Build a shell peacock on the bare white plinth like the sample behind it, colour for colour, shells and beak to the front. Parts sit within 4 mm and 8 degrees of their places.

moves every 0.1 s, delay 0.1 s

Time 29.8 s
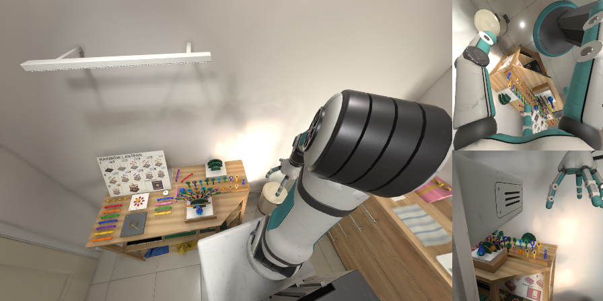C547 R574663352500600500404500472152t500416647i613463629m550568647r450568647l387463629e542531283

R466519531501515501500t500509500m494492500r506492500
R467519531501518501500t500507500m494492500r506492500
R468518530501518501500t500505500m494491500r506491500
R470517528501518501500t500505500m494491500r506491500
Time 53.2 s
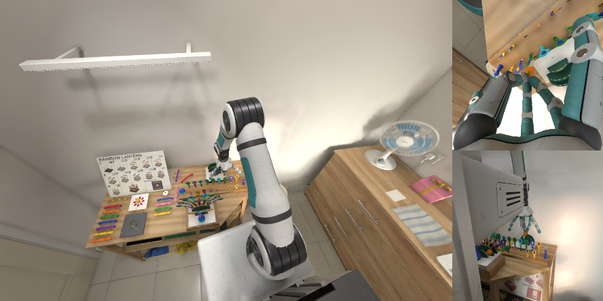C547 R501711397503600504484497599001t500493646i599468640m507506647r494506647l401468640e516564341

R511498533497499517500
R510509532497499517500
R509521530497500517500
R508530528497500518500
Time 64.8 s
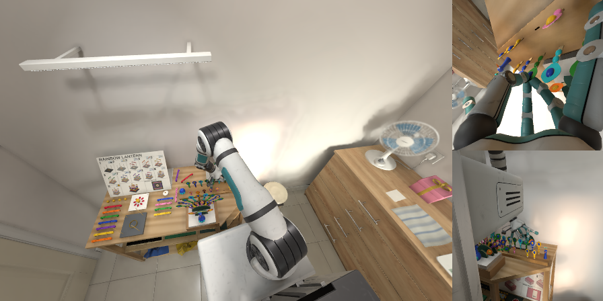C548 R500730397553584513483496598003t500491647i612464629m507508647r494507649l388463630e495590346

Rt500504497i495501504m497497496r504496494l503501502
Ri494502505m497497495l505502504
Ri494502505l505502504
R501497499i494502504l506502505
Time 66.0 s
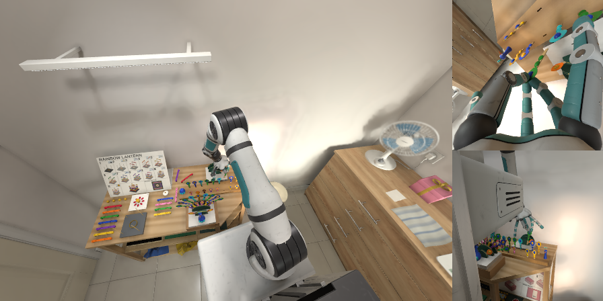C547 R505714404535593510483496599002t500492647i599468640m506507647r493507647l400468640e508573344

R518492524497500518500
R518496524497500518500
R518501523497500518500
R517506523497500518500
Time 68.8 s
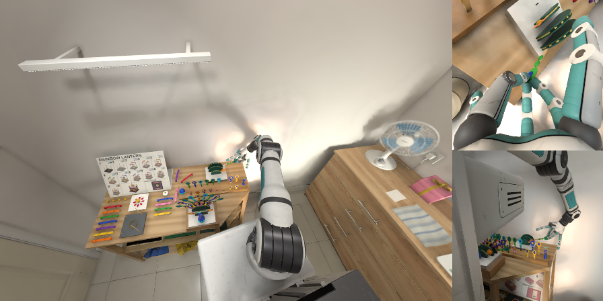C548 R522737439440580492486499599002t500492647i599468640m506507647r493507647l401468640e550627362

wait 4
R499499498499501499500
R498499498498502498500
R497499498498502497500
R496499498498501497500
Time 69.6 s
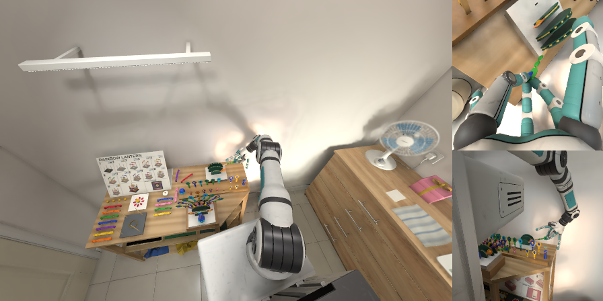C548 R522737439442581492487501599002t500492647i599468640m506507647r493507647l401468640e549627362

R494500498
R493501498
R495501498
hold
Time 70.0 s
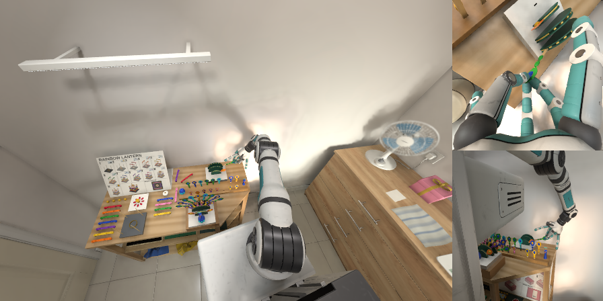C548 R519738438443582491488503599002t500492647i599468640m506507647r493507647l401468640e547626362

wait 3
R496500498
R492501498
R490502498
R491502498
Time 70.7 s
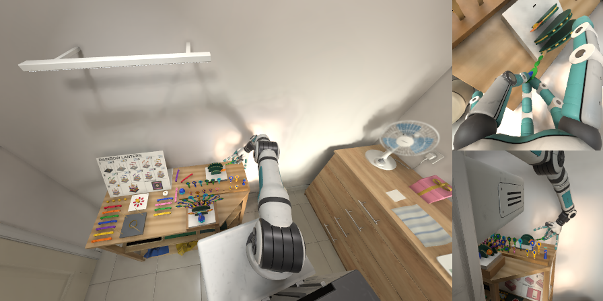C548 R517739438443582491488503599002t500492647i599468640m506507647r493507647l401468640e546626362

hold
hold
hold
hold
hold
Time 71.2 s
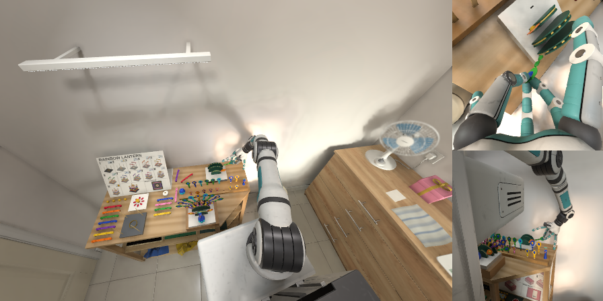C548 R515740438443582491488503599003t500492647i599468640m507508647r493507648l401468640e545626363

Rt500502499m498499499r502498499
Rt500499500m500499500r500499500
Rm500501500r500501500
Rt500499500m501501500r500501500
Rt500499500
Rm501501500r499501500
Rt500495500i502499498m502504500r497504500l498499498
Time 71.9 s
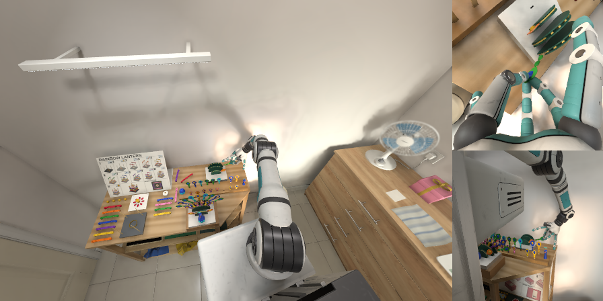C548 R515740438443582491488503599006t500490647i599468640m508509647r492508648l401468640e545626363

Rt500492500i508497494m504507500r496507499l492497494
Rt500492500i510497493r497507499l490496492
Ri510497493m502504500l491497492
Ri507498495l494498495
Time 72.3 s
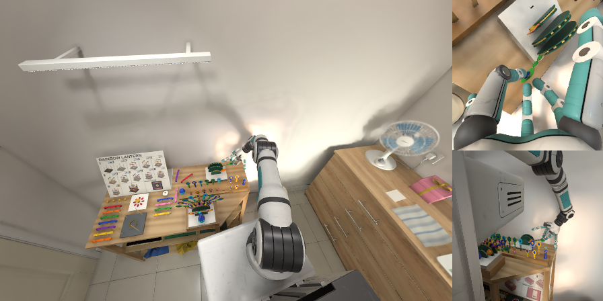C548 R515740438443582491488503599020t500482647i607465634m511514647r489514647l393465634e545626363

Rl496499496
Rl497499498
Ri501500499
Ri501500499
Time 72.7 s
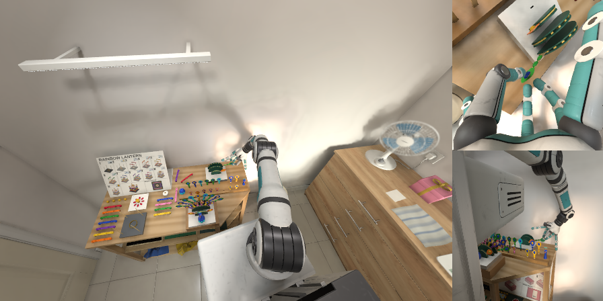C548 R515740438443582491488503599022t500481647i612464630m511515647r489515647l387463629e545626363

hold
hold
R503492498
R506483496500500499500
R500474490500500497500
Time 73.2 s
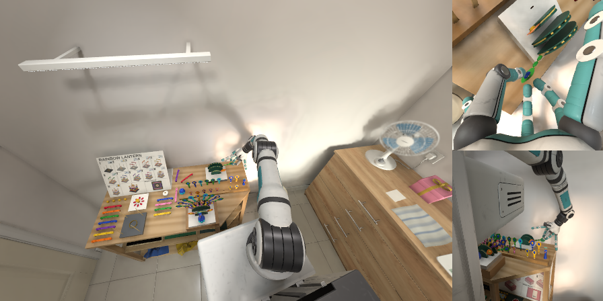C548 R516739438443582491488503599022t500481647i612464629m511515647r489515647l387463629e545625363

R490470482501500494500
R479467475502500491500
R473467468503499488500
R469469464503499485500
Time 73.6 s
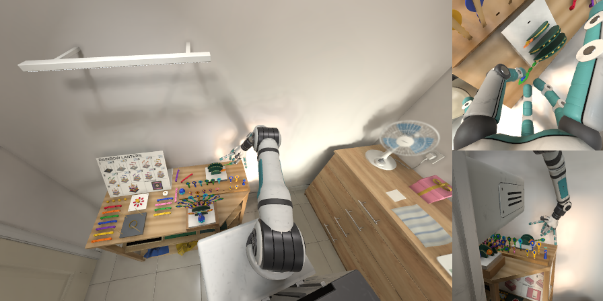C548 R512727431450586493488502599022t500481647i612464629m511515647r489515647l387463629e541603361

R467474462503499484500
R465480461503499483500
R464486461503499483500
R463491461503499482500
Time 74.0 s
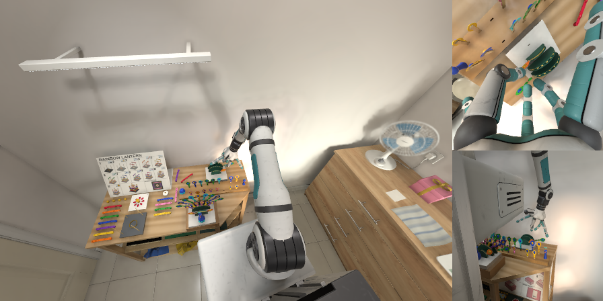C548 R500717416471596497487499599022t500481647i612464629m511515647r489515647l387463629e528579353

R463497461503500482500
R463503461503500483500
R464509461503500483500
R465514462503499483500
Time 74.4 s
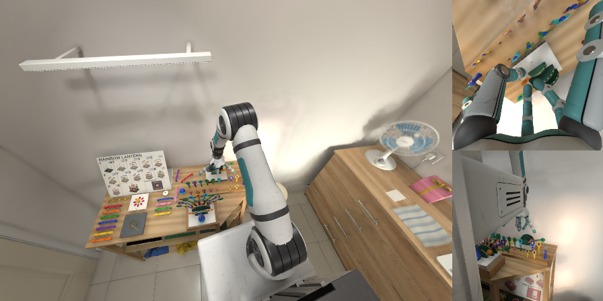C547 R485715400496600503486497599022t500481647i612464629m511515647r489515647l387463629e511570343

R466519463504499484500
R469525466503500486500
R472529469503500488500
R480528475502500491500
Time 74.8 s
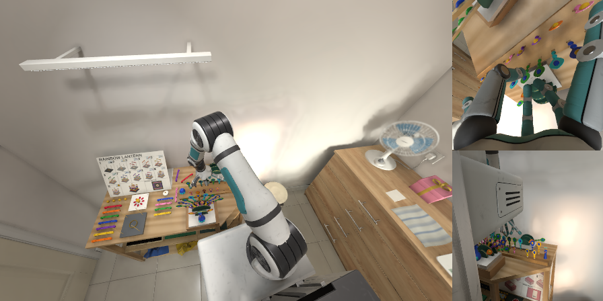C547 R471723385519598508484495599022t500481647i613464629m511515647r489515647l387463629e492576336

R487524482502500494500
R494515491501501497500
R498506496
hold
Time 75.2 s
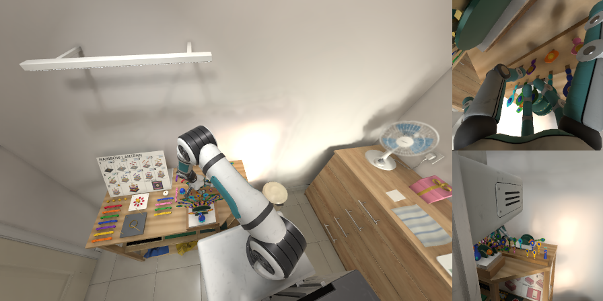C547 R465734377530595511484494598022t500481647i613464629m511515647r489515647l387463629e482586334

R502499499
hold
hold
hold
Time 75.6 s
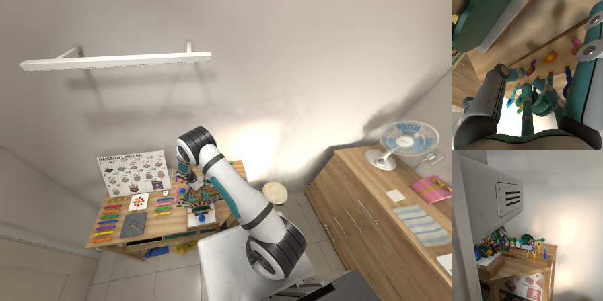C547 R464734377529595510484494599022t500481647i613464629m511515647r489515647l387463629e482586334

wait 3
R502499500
hold
hold
R502506500500499499500
R502513501500498499500
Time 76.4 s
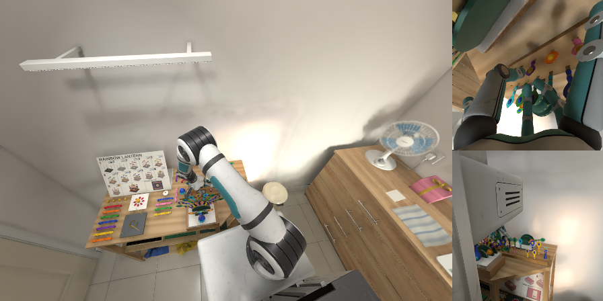C547 R465734377529595511484494598022t500481647i613464629m511515647r489515647l387463629e482586334

R502517501
R501516502
R501516500
R501514500
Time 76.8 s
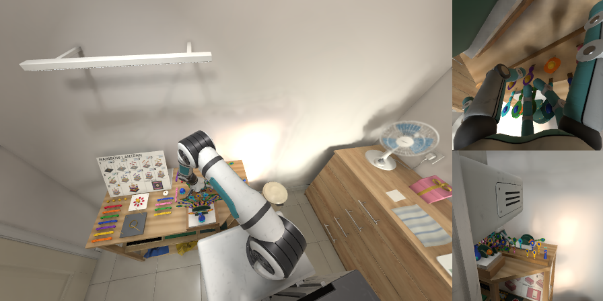C547 R465741378530595511482495598022t500481647i613464629m511515647r489515647l387463629e481592335

R501508500
hold
R501499500
R501499499t500502500m499499500r501499500
Rt500506500m497496500r503496500
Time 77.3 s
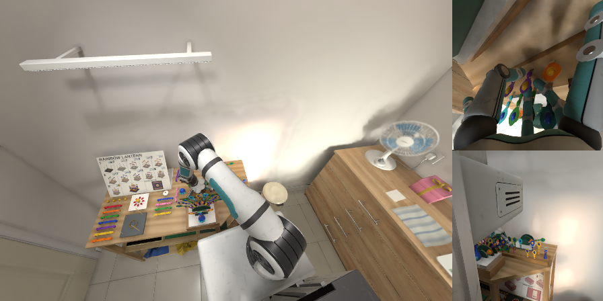C547 R465745378530595511482494598022t500481647i613464629m511515647r489515647l387463629e480596336

hold
Rt500506500m497496500r503496500
Rt500506500m497495500r503496500
Rt500506500m497495500r503496500
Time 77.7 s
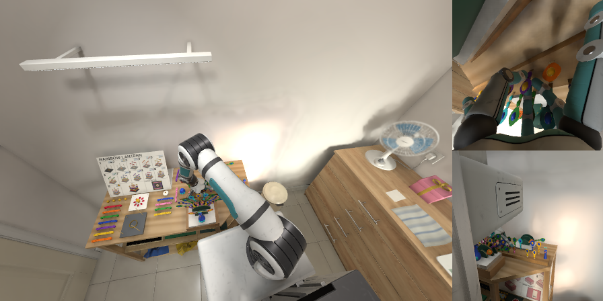C547 R465745378530595511482494598011t500488647i613464629m508511647r492511647l387463629e480596336

Rt500506500m497495500r503495500
Rt500505499m495494501r504495499
Rt500501499m498498499r505494501
Rt500505497i499500501m496496496r503497497l501500501
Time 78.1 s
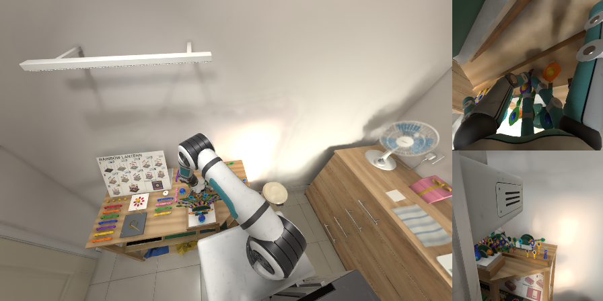C547 R465745378530595511482494598003t500492648i613464629m507508650r493508648l387463629e480595336

Rt500507496i494502505m496495494r504496495l504501503
Rl506502505
Rt500505497i494502505l506502505
Rt500503498i494502504m497496497r503497497l506502505
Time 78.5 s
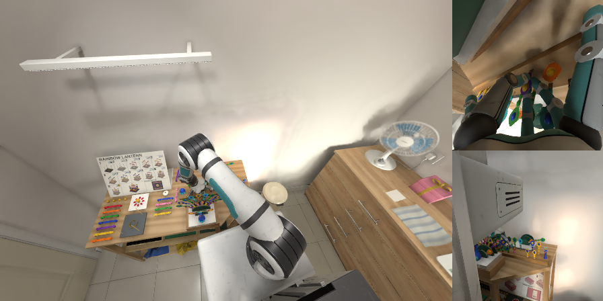C547 R465745378530595511482494598002t500494647i607465634m506508647r493508648l393465634e480596336

Ri495502504l506502505
R501497500i496501503m496496497
R501489499l502501501
R502479499
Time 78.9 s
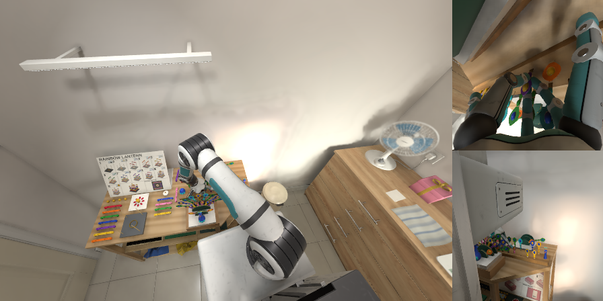C547 R465744378530595511482494598003t500493647i602467638m506508647r493509647l398467638e480595336

R504469501499500502500
R506463504499500505500
R511458511498500508500
R516455516497500510500
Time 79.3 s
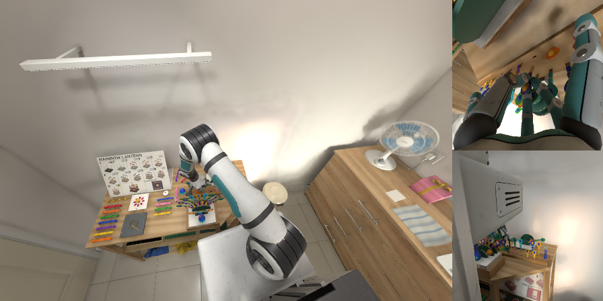C547 R466731379525596510482494598003t500493647i601467638m506508647r493509647l398467638e484585335

R521457522497500511500
R524461526497500512500
R526468531497500514500
R529475535497500514500
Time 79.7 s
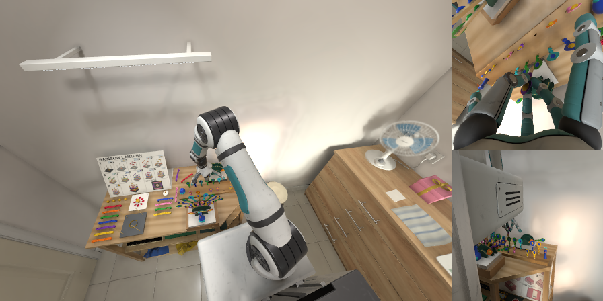C547 R475712391506600505483496598003t500493647i601467638m506508647r493509647l398467638e503567337

R532485538496500515500
R533494539496500515500
R533504539497500515500
R532513539497500515500
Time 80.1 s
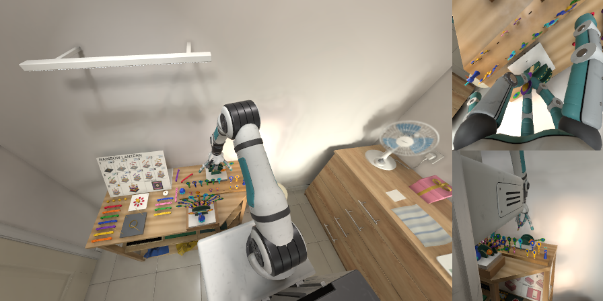C547 R486709405487599500484498599003t500493647i601467638m506508647r493509647l398467638e514568342

R530521537497500514500
R527526534498499513500
R523528528498499511500
R519527523499500509500t500505497m495495496l501500501
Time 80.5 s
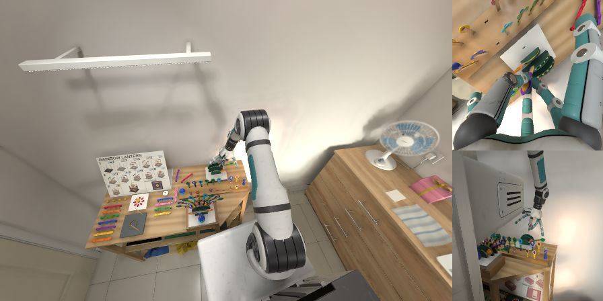C548 R497718421468595495484500599003t500493647i601467638m506508647r493509647l398467638e526582354

R513524517499500506500t500504498m495496497r503497498
R509520513500500504500
R505516509500500503500
R502513505500501502500
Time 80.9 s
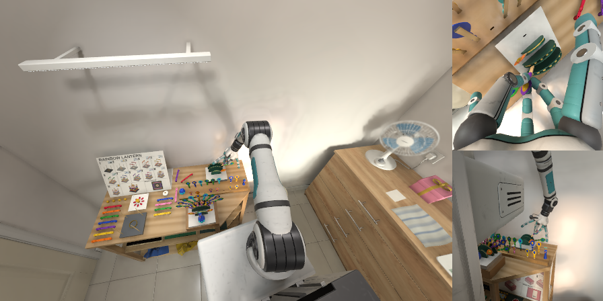C548 R501728428460591493483501599003t500494647i601467638m506509647r493509647l399467638e532598360

R501507502m497496498r504496498
hold
hold
hold
hold
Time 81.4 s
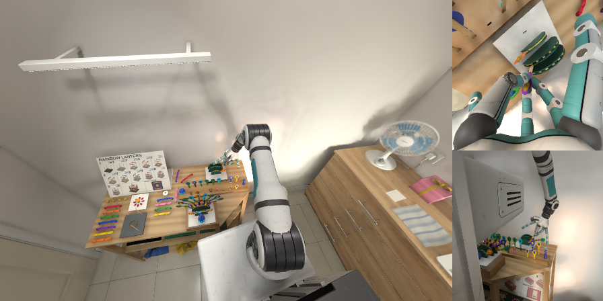C548 R502731429459591493484500599002t500494647i601467638m506508647r493508648l399467639e533602361

hold
hold
hold
hold
R500499499
hold
hold
R500499499
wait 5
R501499499499501501500
R501500499499503502500
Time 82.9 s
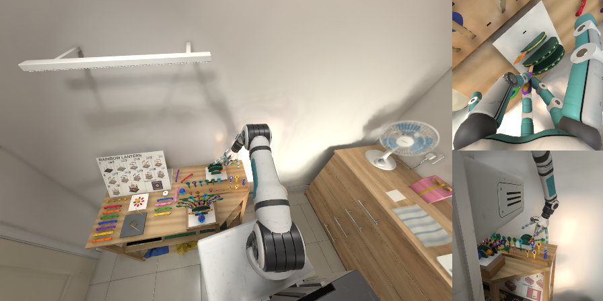C548 R501731429458591493485501599002t500493647i601467638m506508647r493508648l399467639e533602361

R501500499499503502500
R500500498499503502500
R500500499499504502500
R500501498499504502500
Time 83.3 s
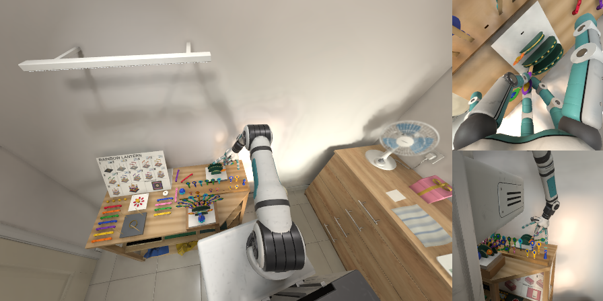C548 R501731429456589493489502599002t500493647i601467638m506508647r493508648l399467639e534603361

R500500498499503502500
R500500499499503502500
R500501499499503501500
R499502499499503501500
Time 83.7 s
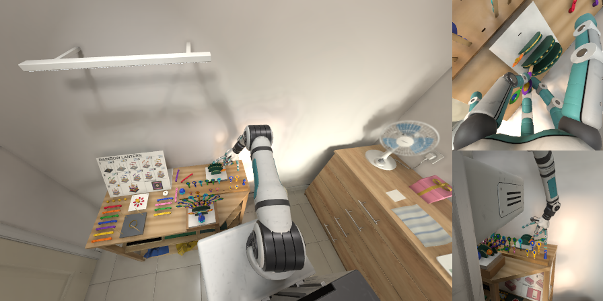C548 R501732429453588494494503600002t500493647i601467638m506508647r493508648l399467639e534603362

R496502498
R496503498m498495497r504497497
R497502498
hold
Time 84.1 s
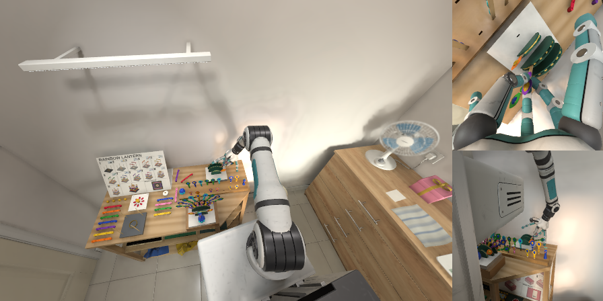C548 R500734429452588494496504600002t500493647i601467638m506508647r493508647l399467639e534604362

hold
hold
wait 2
R498502499
R496504499
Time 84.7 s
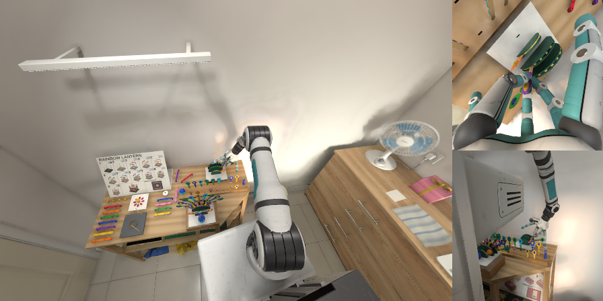C548 R500734429452588494496504600002t500493647i601467638m506508647r493508647l399467639e534605362

R494505499501500500500
R495504498
R497503498
hold
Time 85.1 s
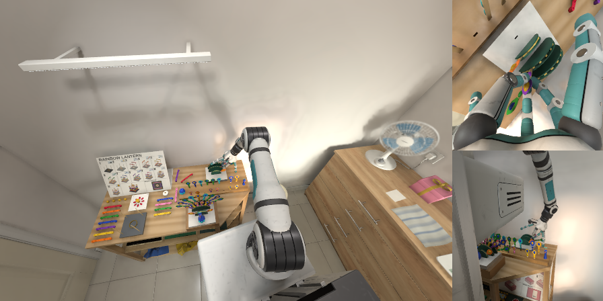C548 R497736428453588495496503600002t500493647i601467638m506508647r493508647l399467639e533606362

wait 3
Rt500502499m498498499r502498499
Rt500499500m500499500r501500500
Rm500501500r500501500
Rm501501500r500501500
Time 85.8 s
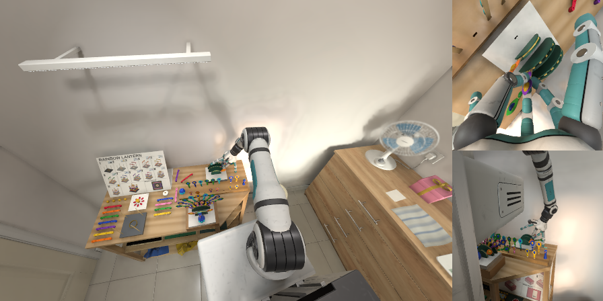C548 R497736428452588495496503600004t500492647i601467638m507508648r492508648l399467639e532606362

Rt500499500r499501500
Rm501501500r499501500
Rt500495500i501500500m503504500r497504500l499500499
Rt500491499i506498496m504506499r496506499l494498496
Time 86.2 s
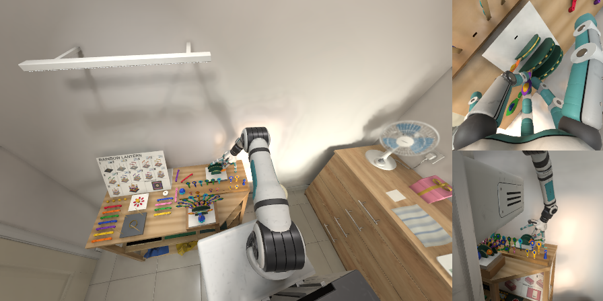C548 R497736428452588495496503600006t500491647i601467638m508509648r492509648l399467639e532606362

Rt500491499i508497494m504506499r497506499l491497493
Rt500494500i507498494m502504500l492497493
Rm501502500r500502500l495499496
Ri504499496
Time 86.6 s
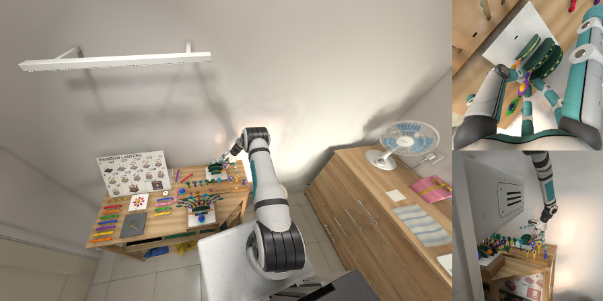C548 R497736428452588495496503600021t500482646i609465633m511515647r488515646l392465634e532606362

hold
Rl496499496
Rl497499497
hold
Rl497499497
R503494499
R507486499
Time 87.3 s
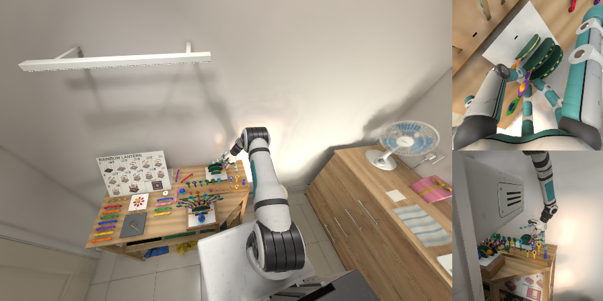C548 R497736428452588495496503600022t500481647i609465633m511515647r489516647l389464631e532606362

R512477500500500499500
R516470500500500497500l497499497
R518465496501499493500
R518462488502498487500
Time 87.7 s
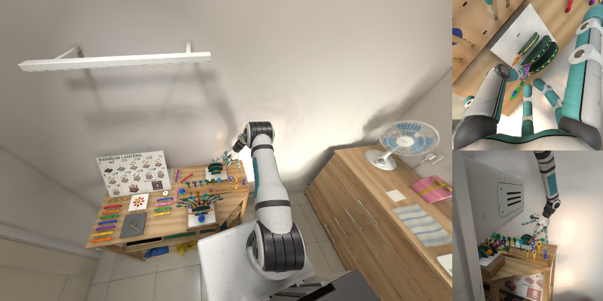C548 R503726428455589496496503600022t500481647i609465633m511515647r489516647l389464631e534599361

R514465480503497483500
R509471473503497482500
R504480469503497481500
R500487466503497481500
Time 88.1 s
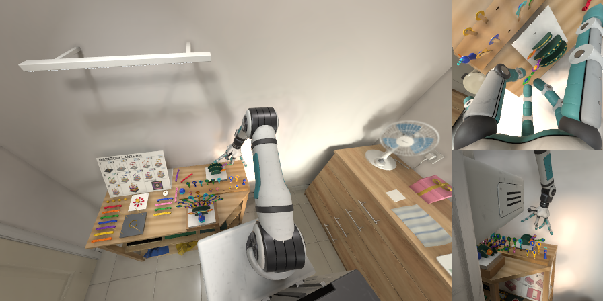C548 R509713420477597499493499600022t500481647i609465633m511515647r489516647l388464630e532579353

R498495465503497481500
R497502465503497481500
R498511468503497482500
R500521472502497483500
